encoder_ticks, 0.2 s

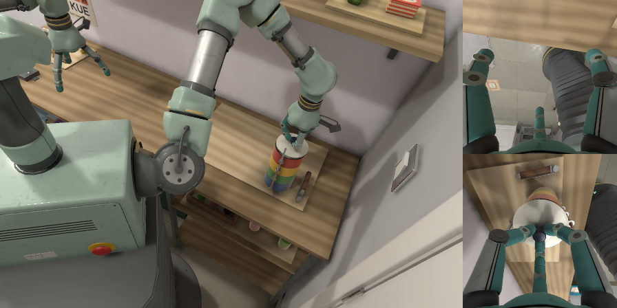R joints 134 16 102 118 45 61 -62, 223 -573 237, 5 -4 -100, -26 96 -5, 16, tips 0 -16 146, 13 8 146, -15 9 146. L joints 111 19 -96 88 -107 112 -58, 507 59 299, 0 0 -100, 0 -100 0, 142, tips 0 82 147, 71 -41 147, -71 -41 147. Torso joints 372. Base. Camera -298 -219 854, 61 -19 -77, -18 -98 10
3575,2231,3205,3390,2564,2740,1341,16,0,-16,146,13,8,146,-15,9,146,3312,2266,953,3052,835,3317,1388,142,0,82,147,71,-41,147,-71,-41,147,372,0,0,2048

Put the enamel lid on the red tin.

3573,2241,3221,3394,2585,2716,1338,2,0,-4,140,-2,-2,137,1,-1,137,3313,2266,953,3052,835,3318,1387,142,0,82,147,71,-41,147,-71,-41,147,371,0,0,2048
